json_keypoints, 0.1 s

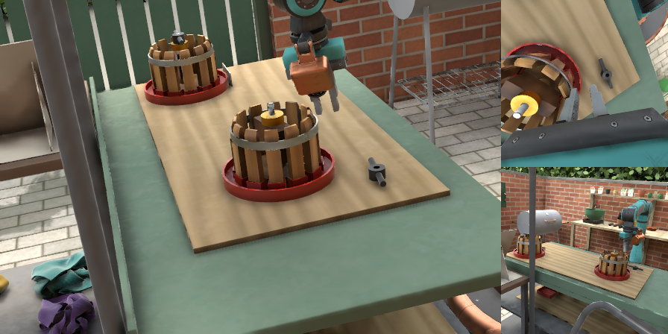R 535 201 156, -14 -1 -99, -99 9 14, 22. Base. Camera 521 1639 711, 11 -90 -42, -99 -6 -12
{"arm": {"points": [551.9, 201.5, 275.1, 555.1, 198.8, 153.3, 514.0, 202.7, 159.3]}, "base": [0.0, 0.0, 0.000]}

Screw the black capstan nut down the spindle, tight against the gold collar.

{"arm": {"points": [482.8, 223.4, 222.3, 510.7, 215.5, 101.1, 444.8, 230.0, 103.8]}, "base": [0.0, -0.1, 0.000]}
